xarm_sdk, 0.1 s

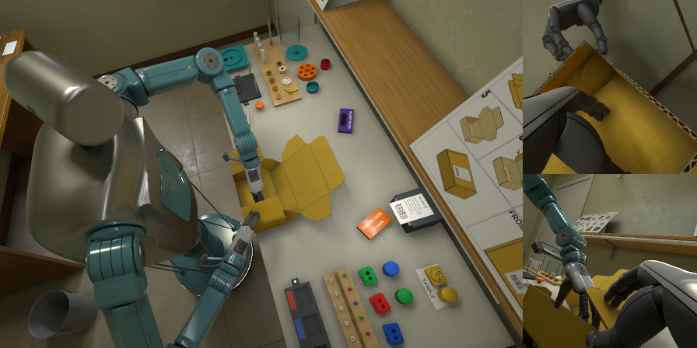R 308 -119 92, 27 73 -63, 71 30 64, 48, tips 16 16 124, 21 78 125, 5 79 125. L 364 2 15, 1 -2 -100, 1 100 -2, 96, tips 16 9 123, 21 -106 124, 4 -106 125. Base. Camera 388 -440 993, 1 47 -88, 96 -26 -13
right.set_servo_cartesian([308.1, -119.1, 91.5, 134.8, -25.9, 136.5])
right.set_gripper_position(423)
right.move_thumb(16.2, 15.6, 124.4)
right.move_index(20.7, 77.8, 125.2)
right.move_middle(4.6, 79.1, 125.0)
left.set_servo_cartesian([364.1, 1.9, 15.4, -178.8, 0.4, 179.6])
left.set_gripper_position(850)
left.move_thumb(15.7, 8.7, 123.1)
left.move_index(21.0, -105.8, 124.2)
left.move_middle(4.0, -106.4, 124.9)
base.move(0.0, 0.0, 0.0)

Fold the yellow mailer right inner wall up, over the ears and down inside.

right.set_servo_cartesian([309.0, -119.1, 90.0, 135.1, -26.1, 136.4])
right.set_gripper_position(715)
right.move_thumb(15.2, -4.4, 123.4)
right.move_index(20.7, 88.9, 125.8)
right.move_middle(4.6, 96.1, 125.0)
left.set_servo_cartesian([363.9, 4.7, 7.0, -180.2, 0.0, 179.9])
left.move_thumb(15.8, 6.7, 123.0)
left.move_index(21.1, -105.8, 124.4)
left.move_middle(2.1, -105.2, 126.2)
base.move(0.0, 0.1, 0.0)
